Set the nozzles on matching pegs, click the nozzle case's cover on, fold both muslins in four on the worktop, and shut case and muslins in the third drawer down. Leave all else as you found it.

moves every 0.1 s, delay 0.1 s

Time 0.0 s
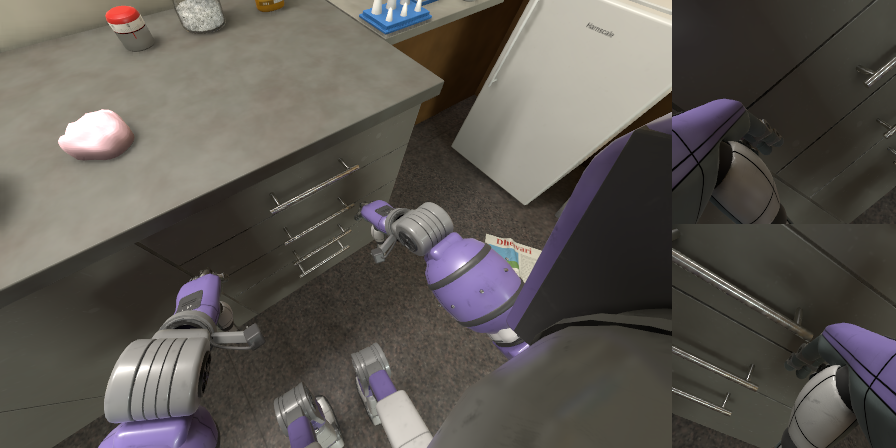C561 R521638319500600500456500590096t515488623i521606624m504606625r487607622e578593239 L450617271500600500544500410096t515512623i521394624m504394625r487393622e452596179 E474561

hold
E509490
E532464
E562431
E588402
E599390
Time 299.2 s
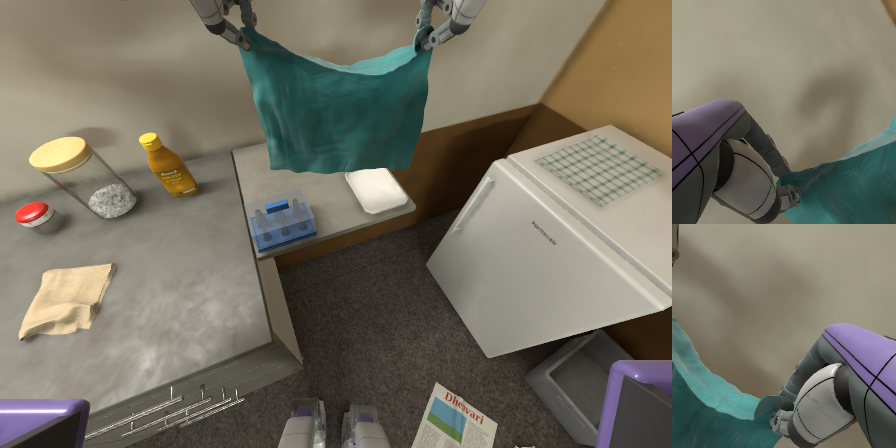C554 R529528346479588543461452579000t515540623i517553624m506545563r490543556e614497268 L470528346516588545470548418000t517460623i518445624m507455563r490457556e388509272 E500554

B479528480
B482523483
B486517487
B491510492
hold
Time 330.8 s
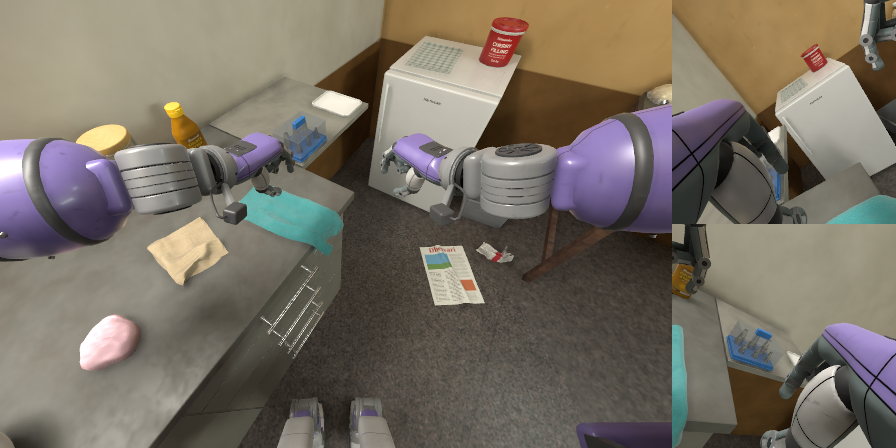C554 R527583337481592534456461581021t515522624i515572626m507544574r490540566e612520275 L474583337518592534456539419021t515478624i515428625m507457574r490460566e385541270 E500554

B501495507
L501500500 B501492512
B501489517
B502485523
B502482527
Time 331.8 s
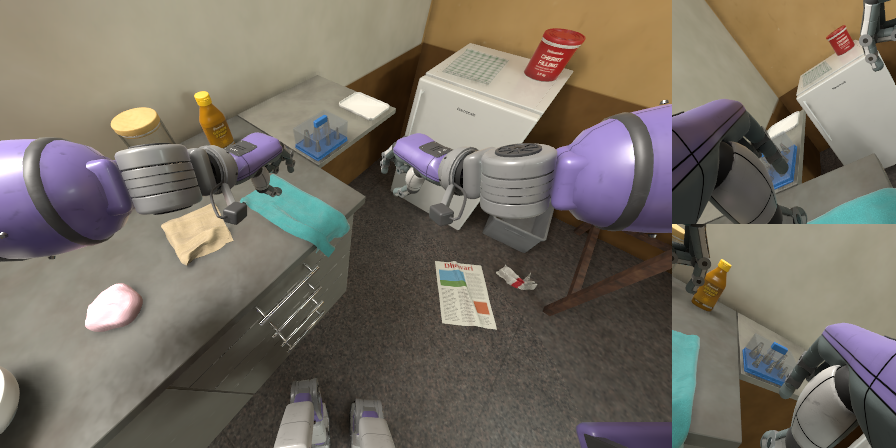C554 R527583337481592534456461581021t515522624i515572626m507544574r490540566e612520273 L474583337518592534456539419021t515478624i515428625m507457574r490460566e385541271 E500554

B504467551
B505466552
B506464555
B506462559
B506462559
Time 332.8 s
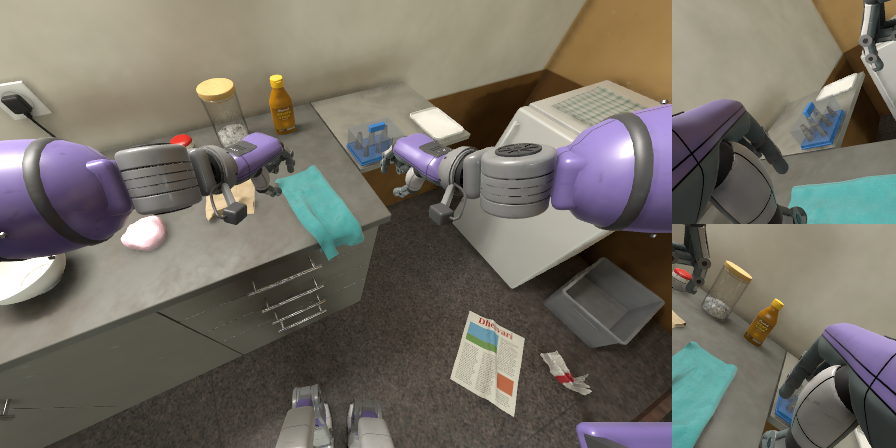C554 R527583337481592534456461581021t515522624i515572626m507544574r490540566e611520273 L474583337518592534456539419021t515478624i515428625m507457574r490460566e384541272 E500554

B505462559
B505464558
B505465555
B505466552
B505467550
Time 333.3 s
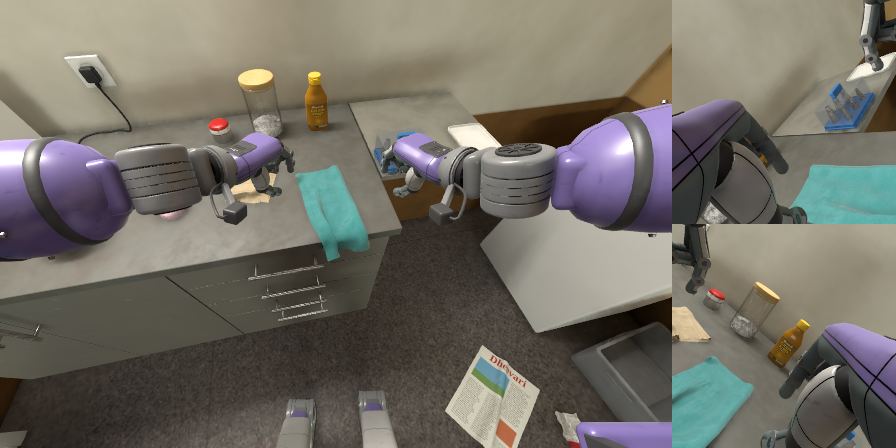C554 R527583337481592534456461581021t515522624i515572626m507544574r490540566e611520273 L474583337518592534456539419021t515478624i515428625m507457574r490460566e384541272 E500554

B505469548
B504472544
B503474541
B503477536
B503480531
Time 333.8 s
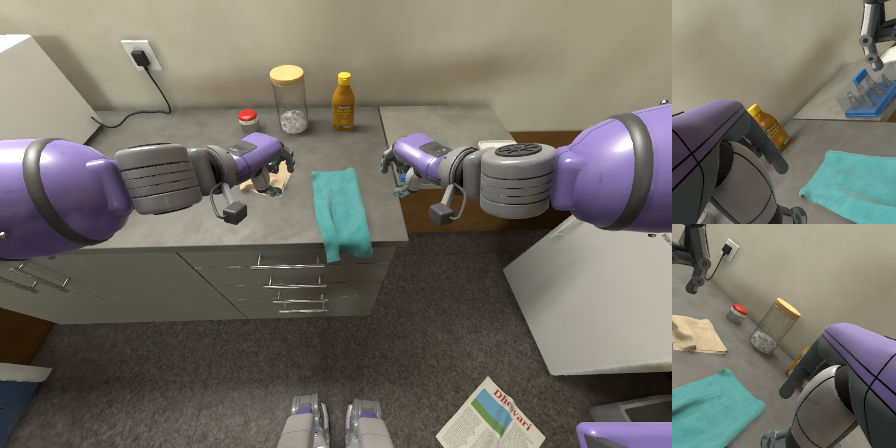C554 R526583337481592534456461581021t515522624i515572626m507544574r490540566e611520274 L474583337518592534456539419021t515478624i515428625m507457574r490460566e384541271 E500554

B502483526
B502486522
B501489517
B501492513
B500496507
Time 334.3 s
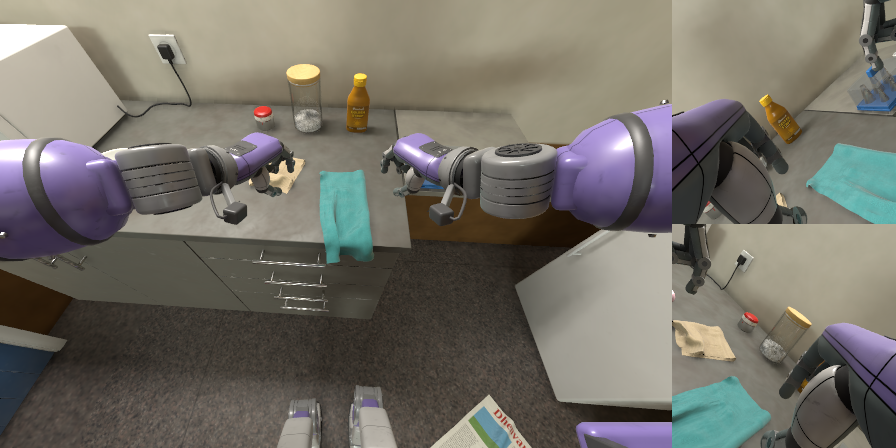C554 R526583337481592534456461581021t515522624i515572626m507544574r490540566e612520275 L474583337518592534456539419021t515478624i515428625m507457574r490460566e385541270 E500554

hold
hold
hold
hold
hold
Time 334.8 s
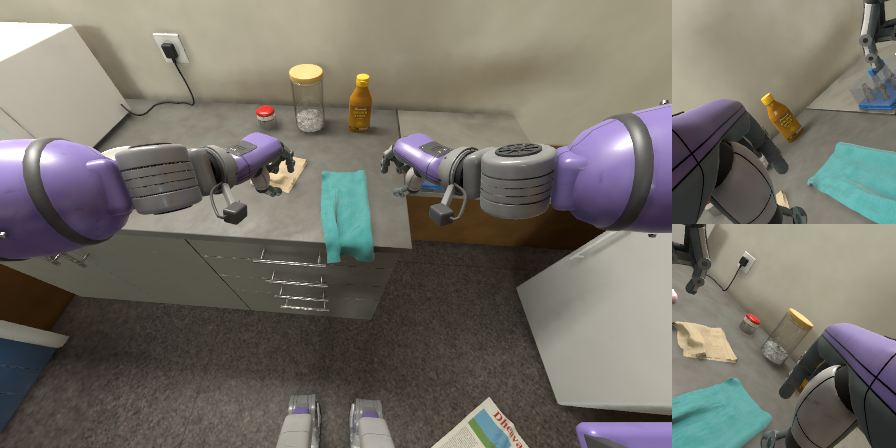C554 R527583337481592534456461581021t515522624i515572626m507544574r490540566e612520275 L474583337518592534456539419021t515478624i515428625m507457574r490460566e385541270 E500554

R500502500e501506500 L500502500
R499510500499500500500e505525498 L500510500499500500500e500518500
R500520499498500500500e509545498 L500520500498500500500e500535500
R501526499e510555497 L500526499e499544500
R501527500500500500500e508556497 L500527500500500500500e499546500
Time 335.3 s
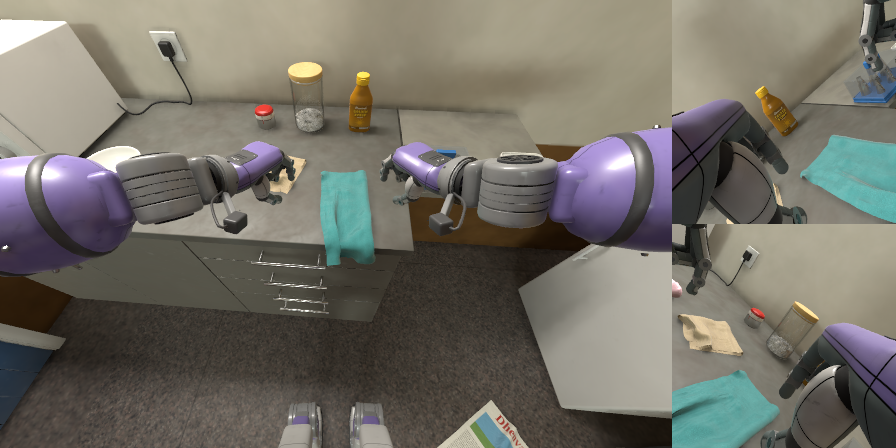C554 R526586333481593532456463582021t515522624i515572626m507544574r490540566e614526271 L474586333518593532456537418021t515478624i515428625m507457574r490460566e385544266 E500554

R500524500e505550497 L500524500e500543500
R499521500e504543498 L500521500e500538500
R500517501e503537499 L500518500e500533501
R500517501e502534499 L500517500501500500500e500532501
R500519500501500500500e502536498 L500519500e501535500
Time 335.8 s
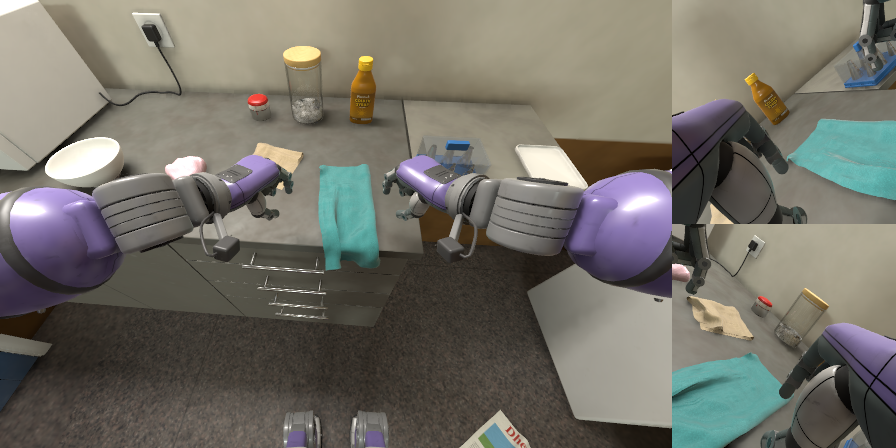C554 R527584324481593532456463582021t515522624i515572626m507544574r490540566e617538262 L474584324518593532456537418021t515478624i515428625m507457574r490460566e385552257 E500554

R500517500e501536498 L500517500501500500500e502534500
R500516500501500500500e501537497 L500517500e503535499
R499514501e498545495 L500514501501500500500e504535500
R495509500501498500500e489564491 L501507501502500500500e512545497
R499502501501500500500e483566483 L500501501e518546491
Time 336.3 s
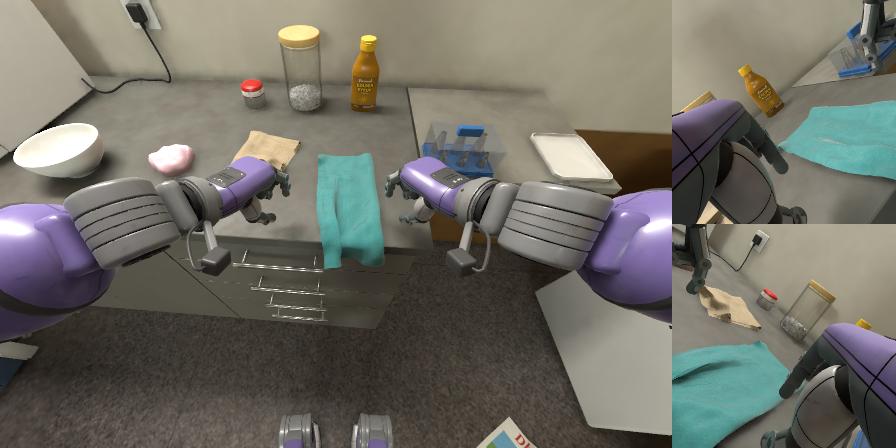C554 R526580319481592533455462581021t515522624i515572626m507544574r490540566e617546255 L474580319518592534456538419021t515478624i515428625m507457574r490460566e386558252 E500554

R504499502e488539485 Le514527492
hold
hold
R500500501 L500502500
Rt500499500i500501500 Lt500501500
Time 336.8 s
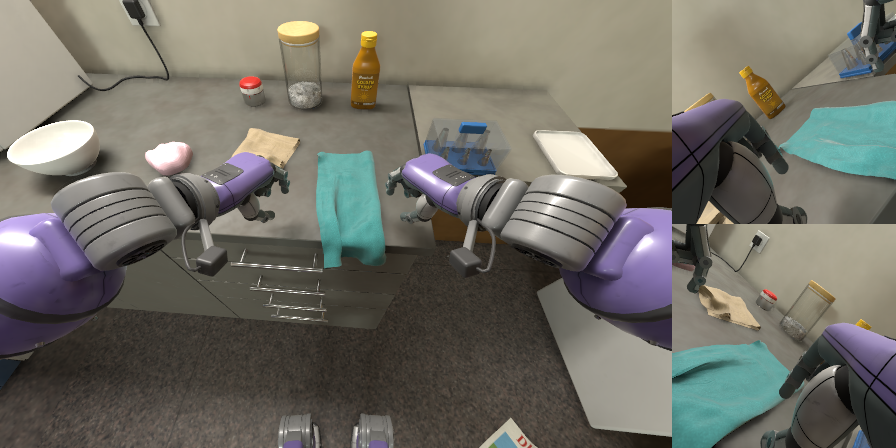C554 R527579319481592534455461581021t515522624i515572626m507544574r490540566e612562250 L474579319518592534456539419021t515478624i515428625m507457574r490460566e391569249 E500554

hold
R500501500501500501500 L500501500500501500500
Li500499500
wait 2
R500501500 L500501499
R500502500e500498498 L500502499e500499496
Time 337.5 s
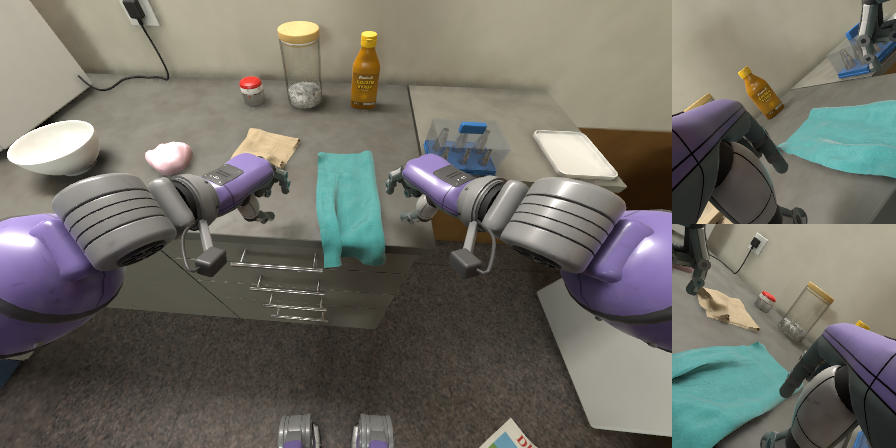C554 R527579319481592535456460580022t515521624i515573626m507544574r490540566e613562250 L474579319519592534455539420022t515479624i515427625m507457574r490460566e391569249 E500554

Re499495496 L500502500e501495493
Re498491493 Le501490491
R500502500e498489492 Le501487489
Re498487491 Le502486488
R500502499499500500500e497487491 Le502486488
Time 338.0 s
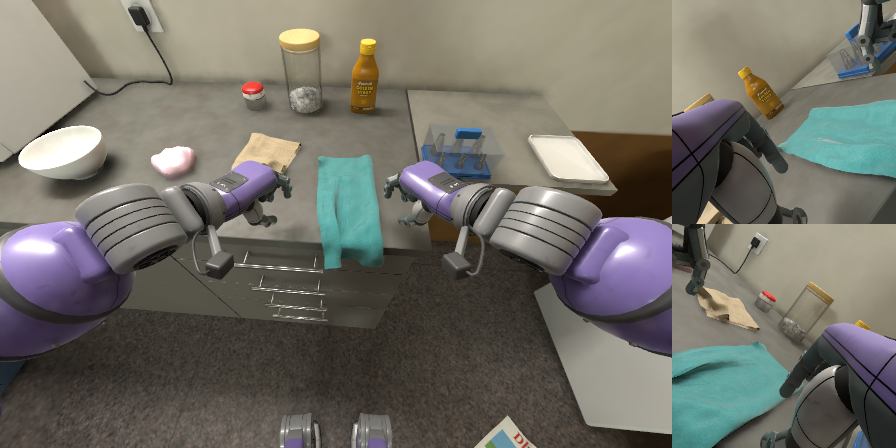C554 R527585321481592535456460580022t515521624i515573626m507544574r490540566e612564249 L474585321519592535455539420022t515479624i515427625m507457574r490460566e391571247 E500554

R500500500e497487492 L500501500e502486490
R500500500e497488493 L500500500e502487491
R500500500e498492495 L500500500e502491494
R500499500e499495497 L500499500e501494496
Le500499499
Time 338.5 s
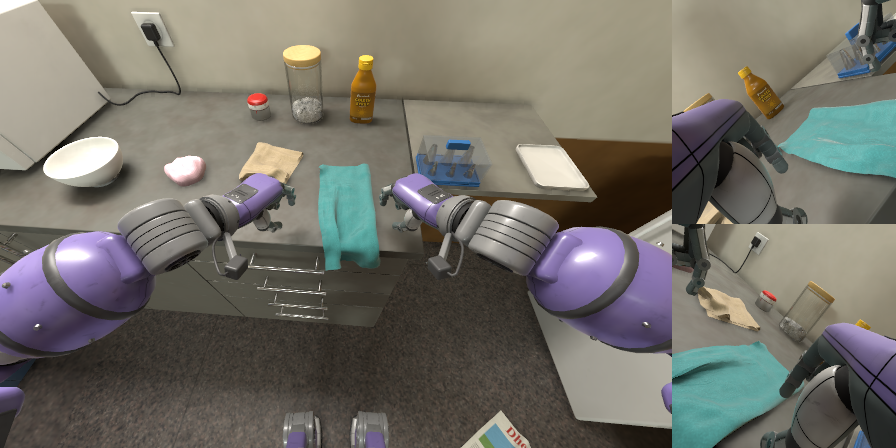C554 R526594325480592534456460580022t515521624i515573626m507544574r490540566e610567249 L474594325519592534455539420022t515479624i515427625m507457574r490460566e392573247 E500554

hold
R500500500 L500500500
hold
hold
R501500496502499501500t501495500i500504500 L500500497502501498500t501506500i500495500
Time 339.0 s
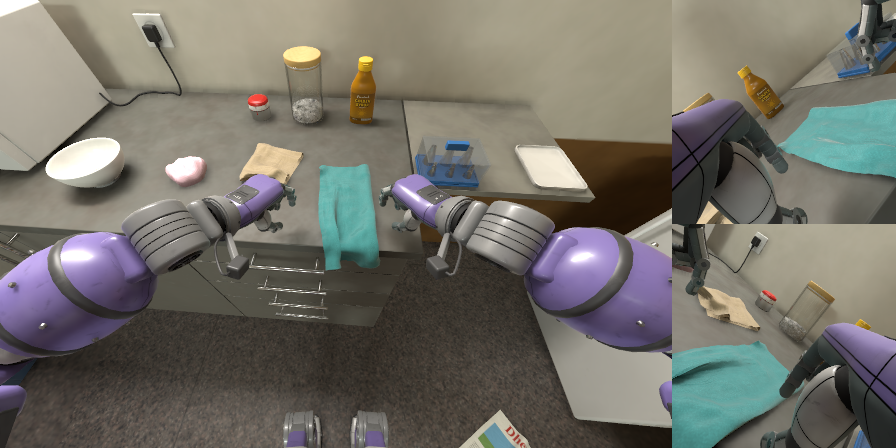C554 R527595325481592534456461581022t515521624i515573626m507544574r490540566e610568249 L474595325519592534455539419022t515479624i515427625m507457574r490460566e393574247 E500554

R502501492504499502500t501498500i500502500 L500501494504503497500t501504500i500497500
R502502487506498503500t500495500i500505499 L501502490506505496500t500509500i500492500
R502502485507498504500t500498500i500501499 L501502488507506495500t500503500i500498500
R502502483507497504500t500498500i500502500 L501503487507506494500t500504500i500496500
R502502483507497505500 L500503488507506495500i500499500
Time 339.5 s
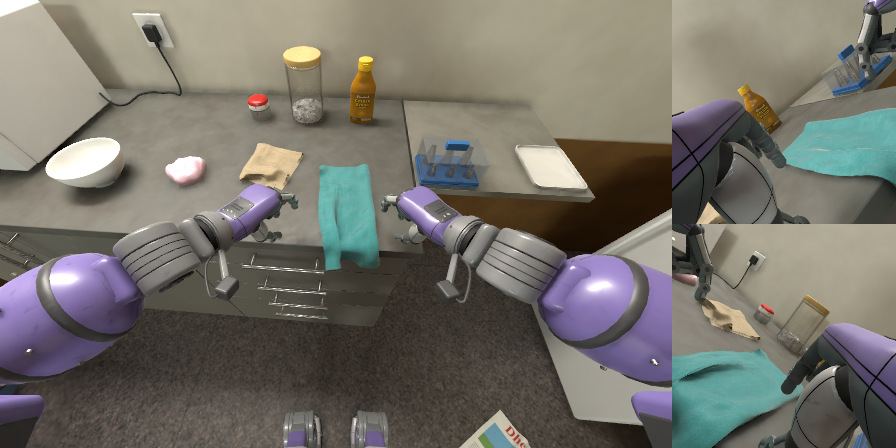C554 R527596320475587542456451575029t515517624i515577625m507544574r490540566e613567241 L474596321528587541452549427033t515486624i515420625m507457574r490460566e390572240 E500554

R503503484507497505500 L500503488507506495500
R503504484508497504500i500499500 L501503488507507495500t500499500i500501500
R502503483508497504500 L501503488507507494500
R502504484507497505500t500501500 L501504489508506494500
R502507484507498505500 L502507488507506494500
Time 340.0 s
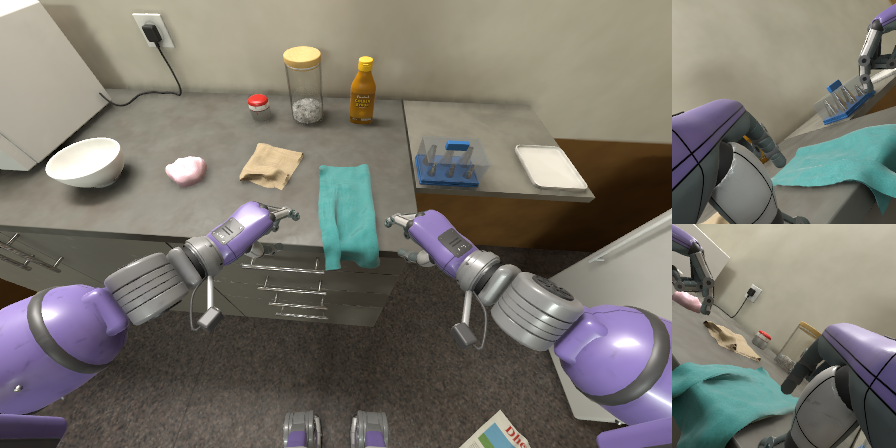C554 R528597311465578552456438565029t515516624i515577625m507544574r490540566e614567226 L475597315542578548450563441033t515486624i515420625m507457574r490460566e387570230 E500554

R502510484508499505500t499500500 L503510488507507494500t500501500i500499500
R502514486508500505500t500499500 L503513490506506494500
R502519487507500505500i500501500 L504517490506506494500t500503500i500498500
R501522487507501504500 L505519490506507494500
R501524486507501505500t500498500i500502500 L506520490506507493500i500498500
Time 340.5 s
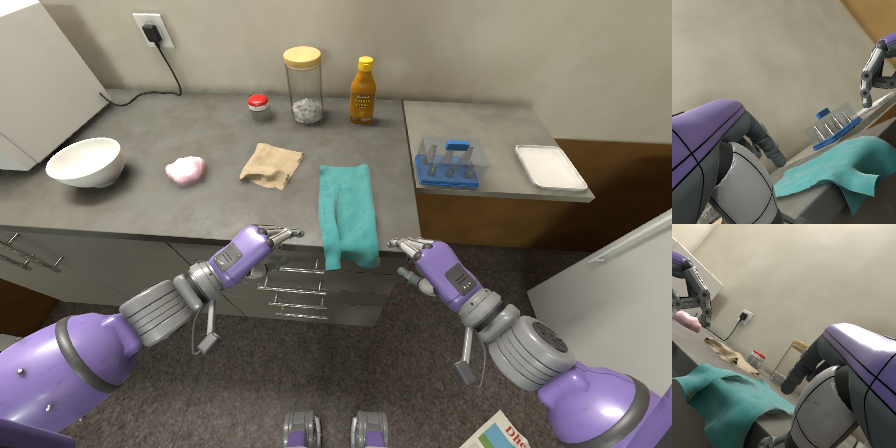C554 R529604304457567561461426555029t515516624i515577625m507544574r490540566e603576204 L478603309556566551452575455035t515488624i515419625m507457574r490460566e389573222 E500554

R501524486507501505500 L506519491505507493500t500502500i500498500
R501524487507501505500e452516473 L506520491505507494500i500498500
R501519490506501504500e462512483 L505516493504506495500
R500512493504500503500 L503510495503504497500
R500506497 L502505497
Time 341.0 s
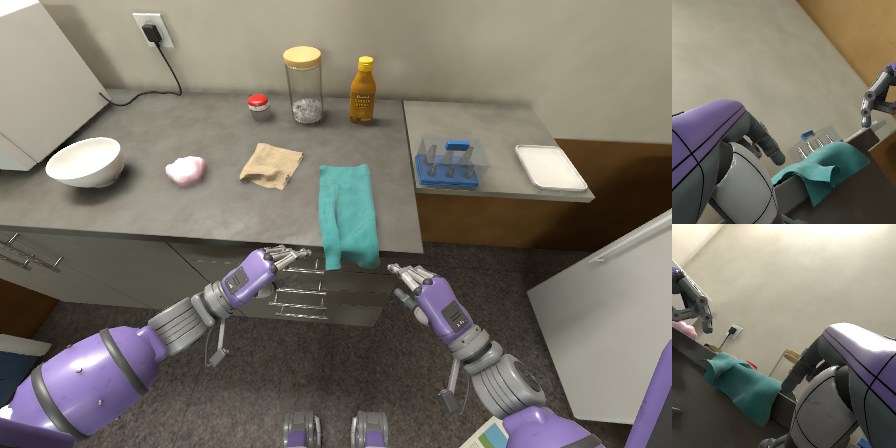C554 R530615297453554570469416545032t515515624i515579625m507544574r490540566e578586187 L481612304569554549456584469039t515490624i515416625m507457574r490460566e395579222 E500554

hold
hold
hold
L499500500500500499500
Rt500499500i500501500 L500500501t500501500i500499500
R500499502501499500500 L502500503
